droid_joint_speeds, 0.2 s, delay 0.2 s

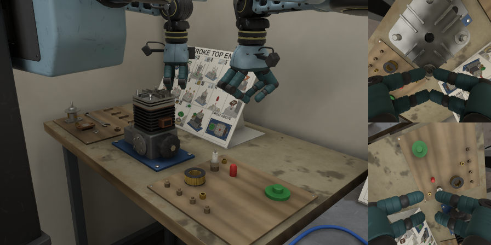R joints 81 68 -90 127 -98 85 89, 382 -234 195, 0 1 -100, -87 50 0, 14, tips 19 -15 109, 19 15 109, -19 15 109, -19 -15 109. L joints 86 17 -96 99 -95 83 116, 405 -9 181, -1 0 -100, 84 54 -1, 9, tips 19 12 110, 19 -13 110, -19 -7 107, -19 6 108. Torso joints 843. Base. Camera -278 -561 412, 74 57 -34, 61 -79 0

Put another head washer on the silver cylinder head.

[0.00, 0.00, 0.00, 0.00, 0.00, 0.00, 0.00, 0.87, 0.000, 0.000, 0.000, 0.000, 0.000, 0.000, 0.000, 0.000, 0.000, 0.000, 0.000, 0.000, -0.03, -0.01, -0.03, -0.02, -0.03, -0.03, 0.00, 1.00, 0.000, 0.000, 0.000, 0.000, 0.000, 0.000, 0.000, 0.000, 0.000, 0.000, 0.000, 0.000, 0.000, 0.000, 0.000, 0.00]
